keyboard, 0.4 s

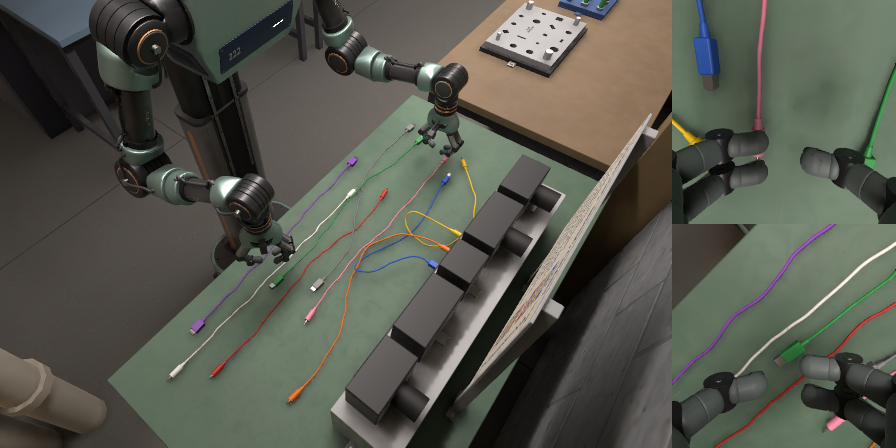R -172 867 503, 0 100 0, 97 0 24, 21, tips 0 -20 130, 12 18 130, -12 19 131. L 285 913 901, 5 100 -1, -80 4 60, 21, tips 0 20 129, 12 -18 130, -12 -18 130. Base. Camera 954, -1 82 57, 100 2 0

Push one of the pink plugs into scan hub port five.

L> d22 r1 s14 x1
